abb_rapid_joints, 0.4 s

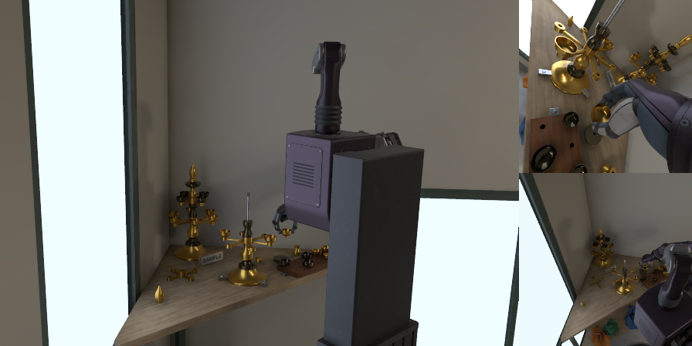R joints 84 75 -114 104 98 -27 -27, 442 -284 137, 0 0 -100, 71 71 0, 30, tips 13 18 104, 20 61 105, 5 60 105, -9 35 47, -18 35 43. Torso joints 804. Base. Camera -804 1033 704, 71 -68 -20, -69 -73 2
MoveAbsJ [84.2,75.1,-113.9,104.0,98.1,-26.9,-26.7], vmax, fine, tool0;
g_MoveTo 30.1;
Set_thumb [13.3,17.9,104.1];
Set_index [20.4,60.6,105.3];
Set_middle [5.5,60.5,105.1];
Set_ring [-8.5,35.4,47.4];
Set_little [-18.2,35.5,43.0];
Set_torso [804.5];
Set_base [0.0,0.0,0.0];

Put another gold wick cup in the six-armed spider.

MoveAbsJ [88.2,61.1,-110.9,102.0,87.2,-31.4,-4.8], vmax, fine, tool0;
g_MoveTo 15.2;
Set_thumb [14.8,35.7,99.4];
Set_index [19.1,51.5,103.4];
Set_middle [5.3,51.6,102.1];
Set_ring [-8.6,35.5,47.2];
Set_little [-17.9,35.6,43.1];
Set_base [0.0,0.2,0.0];
